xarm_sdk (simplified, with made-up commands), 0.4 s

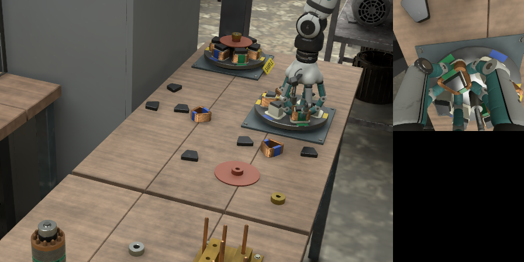R 418 -3 925, -1 2 -100, 49 -87 -3, 46, tips 0 -34 147, 31 -10 146, 18 23 146, -18 24 146, -33 -11 145. Base. Camera 219 1644 1707, 26 -84 -47, -94 -32 6
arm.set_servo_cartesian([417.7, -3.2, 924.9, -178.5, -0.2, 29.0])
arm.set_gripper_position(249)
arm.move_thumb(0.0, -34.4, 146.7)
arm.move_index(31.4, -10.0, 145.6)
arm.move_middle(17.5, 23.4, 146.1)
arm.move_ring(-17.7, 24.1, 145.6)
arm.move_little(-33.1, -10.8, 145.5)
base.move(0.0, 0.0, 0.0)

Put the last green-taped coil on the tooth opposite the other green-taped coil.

arm.set_servo_cartesian([417.5, -2.9, 918.7, -178.5, -0.2, 29.0])
arm.set_gripper_position(210)
arm.move_thumb(0.0, -33.4, 146.7)
arm.move_index(30.4, -10.1, 145.6)
arm.move_middle(17.5, 22.3, 146.0)
arm.move_ring(-17.7, 23.1, 145.5)
arm.move_little(-32.1, -10.8, 145.4)
